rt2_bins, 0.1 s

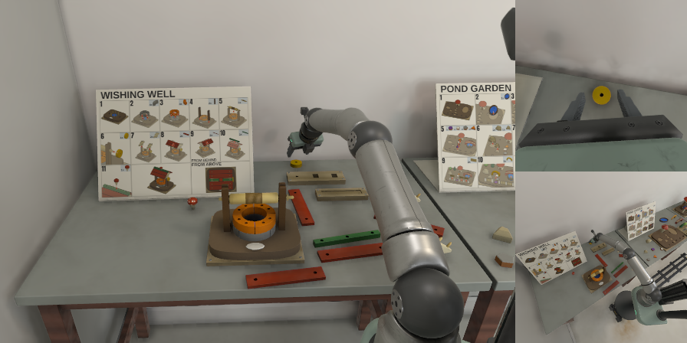R 542 -671 958, 42 -44 -79, -72 -70 0, 60. Camera 71 585 1611, 40 -78 -48, -89 -45 -1

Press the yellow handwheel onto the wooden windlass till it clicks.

0 129 127 122 128 128 128 116
